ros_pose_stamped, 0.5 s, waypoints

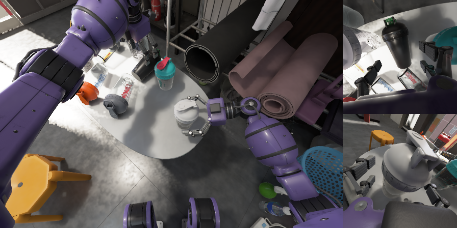R 522 -68 498, 8 95 -31, 98 -3 17, 127. L 833 95 570, 12 -1 -99, -69 -72 -8, 106. Camera 258 -4 1025, 47 -3 -88, -7 -100 0
right_pose: {position: {x: 0.5217, y: -0.0682, z: 0.4984}, orientation: {x: -0.545, y: -0.599, z: -0.466, w: 0.356}}
right_gripper: {position: 0.1274}
left_pose: {position: {x: 0.8334, y: 0.0947, z: 0.5700}, orientation: {x: -0.926, y: 0.373, z: -0.061, w: 0.017}}
left_gripper: {position: 0.1060}

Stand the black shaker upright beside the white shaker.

right_pose: {position: {x: 0.5164, y: -0.1178, z: 0.5092}, orientation: {x: -0.545, y: -0.600, z: -0.465, w: 0.356}}
right_gripper: {position: 0.1280}
